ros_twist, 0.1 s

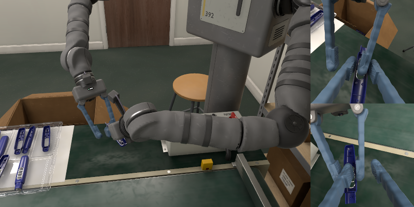R 540 -84 91, 11 70 -70, 99 -17 -1, 36. L 514 -76 86, -14 -75 -65, -98 17 1, 25. Camera 866 485 657, -56 -59 -58, -73 69 1

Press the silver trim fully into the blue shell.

right_twist: {linear: {x: 0.000, y: 0.001, z: -0.015}, angular: {x: 0.00, y: 0.00, z: 0.00}}
right_gripper: {position: 0.036}
left_twist: {linear: {x: 0.000, y: 0.000, z: 0.000}, angular: {x: 0.00, y: 0.00, z: 0.00}}
left_gripper: {position: 0.000}
